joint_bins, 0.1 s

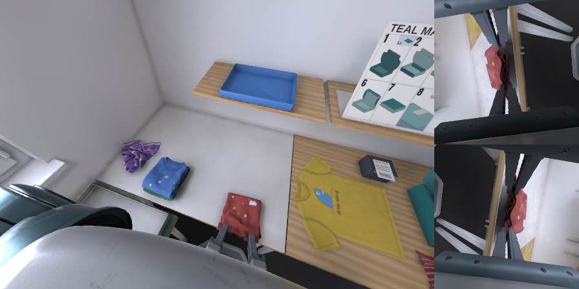R joints 10 32 -106 120 -55 -92 10, 261 -83 821, 82 13 -56, 56 0 83, 6. L joints -2 26 -91 117 -58 -84 0, 260 33 820, 82 -12 -56, -56 -1 -83, 7. Torso joints 877. Base. Head 18 52. Camera 122 23 1595, 58 19 -79, 31 -95 0

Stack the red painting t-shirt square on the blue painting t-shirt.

131 129 132 136 141 127 122 10 130 128 131 135 140 125 122 13 128 128 128 128 128 128
